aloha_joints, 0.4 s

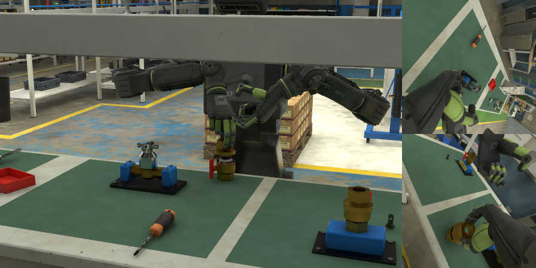R joints 85 21 -78 114 -123 83 -119, 438 40 998, 0 -1 -100, 87 50 0, 38, tips 15 20 124, 23 73 125, 6 73 125, -10 42 56, -22 42 50. L joints 70 46 -50 95 104 -63 115, 544 85 1129, 0 -100 0, -50 0 86, 30, tips 16 -16 107, 16 -78 107, 6 -44 74, -10 -40 65, -21 -39 60. Torso joints 401. Base. Camera 1931 449 1410, -92 -30 -24, -31 95 0
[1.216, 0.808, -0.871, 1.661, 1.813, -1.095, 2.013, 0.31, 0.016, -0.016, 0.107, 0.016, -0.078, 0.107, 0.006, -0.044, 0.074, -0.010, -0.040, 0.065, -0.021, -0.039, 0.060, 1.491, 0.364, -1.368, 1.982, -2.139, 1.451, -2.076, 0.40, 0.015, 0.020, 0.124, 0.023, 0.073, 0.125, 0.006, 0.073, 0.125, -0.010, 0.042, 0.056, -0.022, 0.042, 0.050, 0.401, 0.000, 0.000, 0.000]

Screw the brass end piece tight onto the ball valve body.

[1.216, 0.808, -0.871, 1.661, 1.813, -1.095, 2.012, 0.31, 0.015, -0.015, 0.106, 0.017, -0.078, 0.107, 0.006, -0.044, 0.074, -0.010, -0.040, 0.065, -0.021, -0.039, 0.060, 1.485, 0.360, -1.369, 1.976, -2.140, 1.439, -2.082, 0.25, 0.016, 0.049, 0.116, 0.023, 0.059, 0.122, 0.005, 0.060, 0.121, -0.010, 0.043, 0.056, -0.021, 0.041, 0.051, 0.401, 0.000, 0.000, 0.000]
